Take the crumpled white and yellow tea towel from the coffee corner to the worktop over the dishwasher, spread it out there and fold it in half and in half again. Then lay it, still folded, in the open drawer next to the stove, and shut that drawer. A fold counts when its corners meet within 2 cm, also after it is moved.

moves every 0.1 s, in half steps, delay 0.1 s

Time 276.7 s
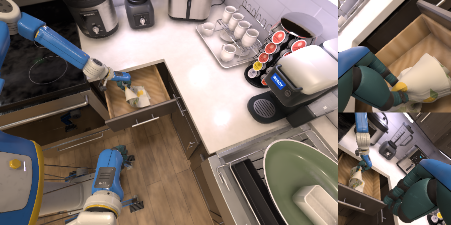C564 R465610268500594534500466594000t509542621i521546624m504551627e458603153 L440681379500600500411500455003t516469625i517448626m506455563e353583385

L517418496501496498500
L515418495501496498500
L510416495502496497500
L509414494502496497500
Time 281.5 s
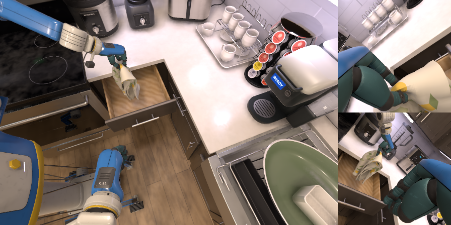C564 R465610268500594534500466594000t509542621i521546624m504551627e458603153 L446635377507600505416509447002t515469625i517448626m506455563e342566379

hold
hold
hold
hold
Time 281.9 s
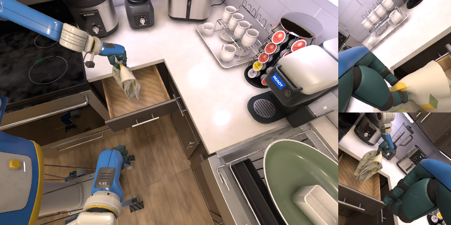C564 R465610268500594534500466594000t509542621i521546624m504551627e458603153 L446635377507600505416509447002t515469625i517448626m506455563e342566379

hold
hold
Lt505459480
hold
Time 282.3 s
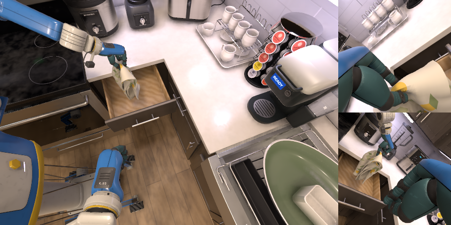C564 R465610268500594534500466594000t509542621i521546624m504551627e458603153 L446635377507600505416509447002t515469625i517448626m506455563e342566379

hold
hold
hold
hold
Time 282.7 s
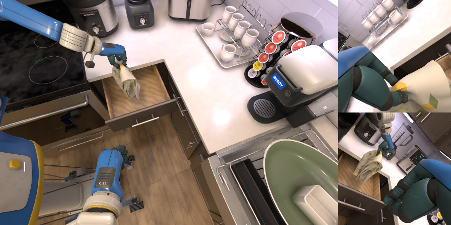C564 R465610268500594534500466594000t509542621i521546624m504551627e458603153 L446635377507600505416509447002t515469625i517448626m506455563e342566379

hold
hold
hold
hold
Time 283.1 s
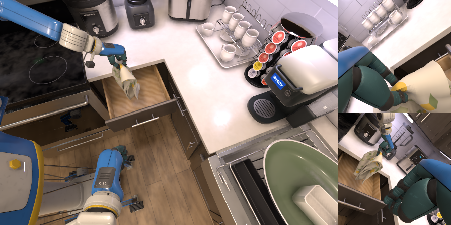C564 R465610268500594534500466594000t509542621i521546624m504551627e458603153 L446635377507600505416509447002t515469625i517448626m506455563e342566379

hold
hold
hold
hold
hold
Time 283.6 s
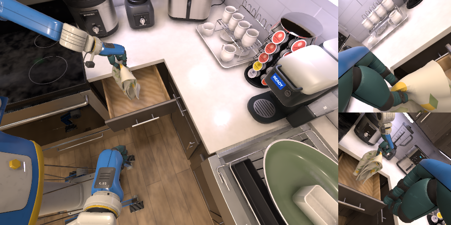C564 R465610268500594534500466594000t509542621i521546624m504551627e458603153 L446635377507600505416509447002t515469625i517448626m506455563e342566379

hold
hold
hold
L506502501502504497500
L515510507503508495500
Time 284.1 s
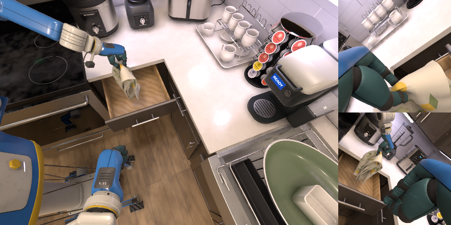C564 R465610268500594534500466594000t509542621i521546624m504551627e458603153 L446635377507600505415509447002t515469625i517448626m506455563e342566379

L528520513504510493500
L542524517503510492500
L556530521504510490500
L561536527506510490500e550530517
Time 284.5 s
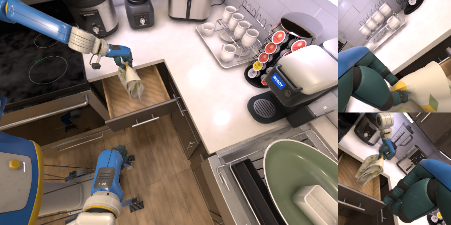C564 R465610268500594534500466594000t509542621i521546624m504551627e458603153 L453640380512599506413514453002t516469625i517448626m506455563e346569381

L567542528506510490500
L571544530505510489500
L567550528504510490500
L560550526504510490500
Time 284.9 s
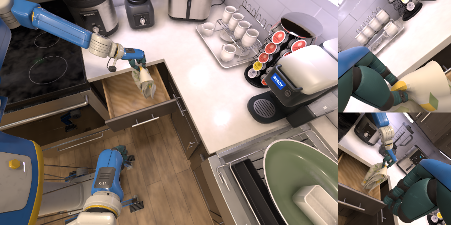C564 R465610268500594534500466594000t509542621i521546624m504551627e458603153 L467649386519598508411521460002t516468625i517447626m506455563e357576384

L540552518505508492500
L521552511504506493500
L494548499503504495500
L471546489500504496500
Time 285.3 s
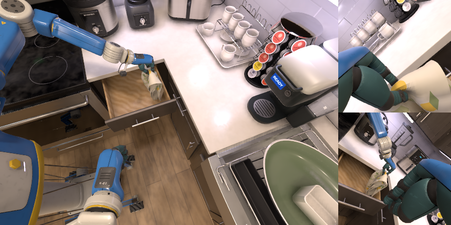C564 R465610268500594534500466594000t509542621i521546624m504551627e458603153 L475661390524597509410525465002t516468625i517447626m506455563e365585385

L450548483
L438552478500502500500
L432558474
L430564473501500503500
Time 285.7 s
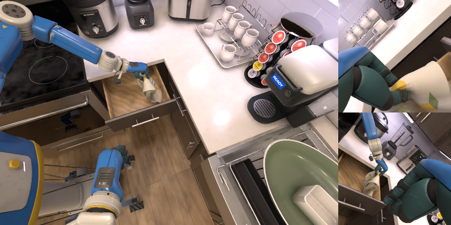C564 R465610268500594534500466594000t509542621i521546624m504551627e458603153 L466672386525597509409526467001t516468625i517447626m506455563e361589385

L430568473
L434570473499500502500
L436570474498500503500
L438568475498500503500e485526498
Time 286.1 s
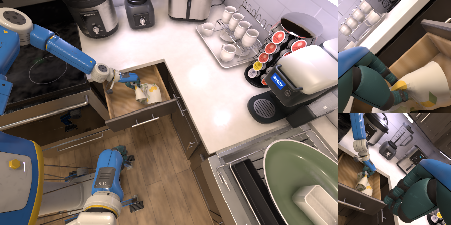C564 R465610268500594534500466594000t509542621i521546624m504551627e458603153 L452686381523597508409524467001t516468625i517447626m506455563e354594385

L443564478500500504500e488528497
L449560480500500504500
L454554483
L462546486
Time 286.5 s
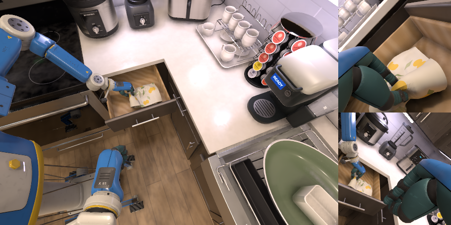C564 R465610268500594534500466594000t509542621i521546624m504551627e458603153 L441700377520598507408521466002t516468625i517447626m506455563e350600385

L472536487
L482524491
L492512495
L495504497
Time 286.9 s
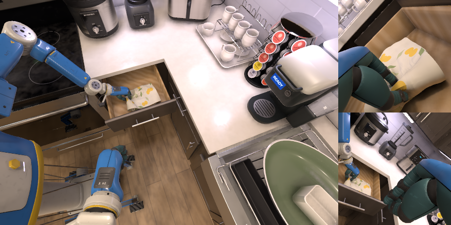C564 R465610268500594534500466594000t509542621i521546624m504551627e458603153 L436707376520598507408521466002t516468625i517447626m506455563e348606384

hold
hold
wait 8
L497496498499500502500t503463483i507537478
L497496498498500503500t501480492i503518491m500501504
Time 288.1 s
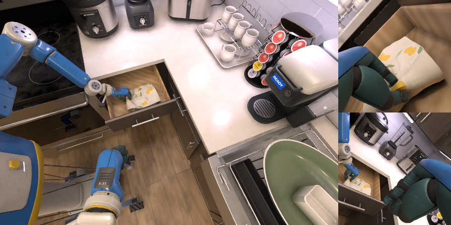C564 R465610268500594534500466594000t509542621i521546624m504551627e458603153 L436707375520598507408521466002t516468625i517447626m506455563e348606383

L495496497498500503500t499502499i499491499m500502508
L495498497500500504500t499511500i498478500m500501507
L493496496499500506500t498514500i497479498m500500506
L493494496t499513500i498482498m500499505
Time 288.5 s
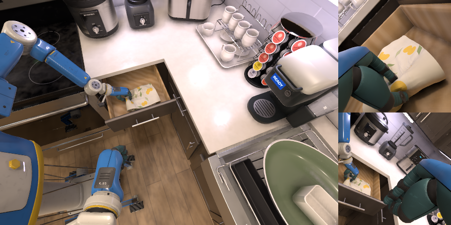C564 R465610268500594534500466594000t509542621i521546624m504551627e458603153 L435707375517598506408518466008t516471624i516439626m506457569e348605384

L493494496500500504500t499505500i499495499m500500502
L492494497499500506500i500501500m500500502
L492494497497500508500t500495500i500500501
L493494496496500507500t501488499i501506500m500500499
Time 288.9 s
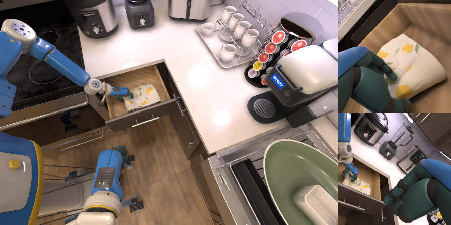C564 R465610268500594534500466594000t509542621i521546624m504551627e458603153 L434707375514599505407515466026t515481624i515424625m506457573e349603384

L492492495497500508500t502482497i502512499m500500497
L492492495496500510500t501481496i502516497
L490490496496500510500t499508501i499498501m500500502
L487490494496500510500i499492501m500500502
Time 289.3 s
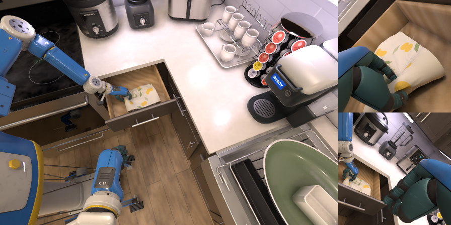C564 R465610268500594534500466594000t509542621i521546624m504551627e458603153 L432706374508600503407508465005t516466622i516434624m506457571e350601384

L484488492495500511500t499518503i499489502m500500502
L482488491496500514500t500508501i500496501m500500501
L479486492496500514500t500502500i500499500
L479484492494500513500i500501500
